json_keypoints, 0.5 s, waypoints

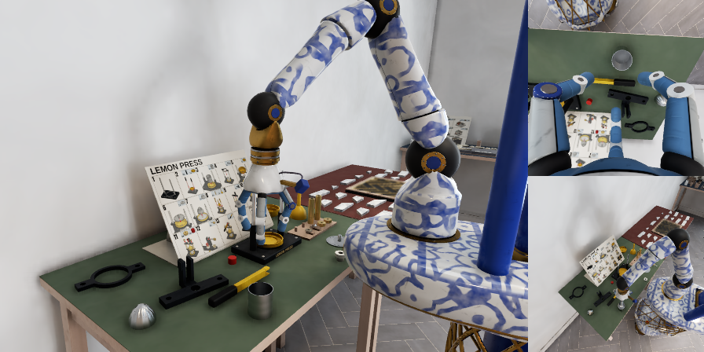R 377 214 196, 1 -3 -100, 67 74 -1, 71, tips 0 -43 146, 38 22 147, -38 22 146. Base. Camera 96 870 493, 38 -89 -24, -92 -40 2
{"arm": {"points": [375.6, 217.9, 315.7, 346.9, 180.7, 196.3, 407.8, 248.2, 195.2], "thumb": [0.0, -43.4, 146.2], "index": [37.6, 21.8, 146.7], "middle": [-37.7, 21.8, 146.4]}, "base": [0.0, 0.0, 0.000]}

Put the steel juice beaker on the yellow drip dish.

{"arm": {"points": [374.7, 227.2, 207.2, 344.6, 193.7, 87.0, 405.6, 261.6, 87.5], "thumb": [0.0, -43.5, 146.2], "index": [37.5, 21.7, 146.7], "middle": [-37.2, 21.5, 146.5]}}
